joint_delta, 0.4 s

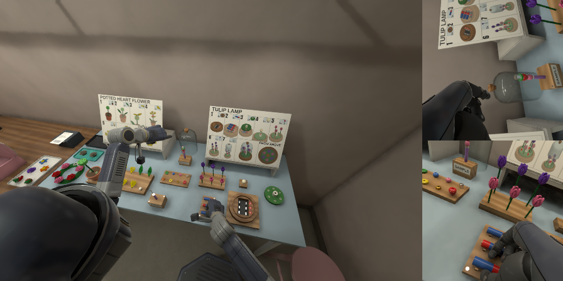R joints -23 0 -34 84 -22 -47 66, 332 125 825, -5 34 -94, 99 14 -1, 10, tips 15 29 124, 16 63 125, 6 44 74, -10 40 66, -21 39 60. L joints 78 37 -52 95 51 -67 -77, 520 448 1055, 46 44 -77, -69 72 0, 72, tips 15 12 123, 16 -105 124, 6 -44 75, -10 -40 66, -22 -39 60. Torso joints 708. Base. Camera 108 26 1573, 67 23 -71, 32 -95 0

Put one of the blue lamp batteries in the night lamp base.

R498494498504491499505499t499500500i500497501m500500500r500500499l500500500 L500501500501500499501499t500500500i500500500m500500500r500500500l501500500 B500500500
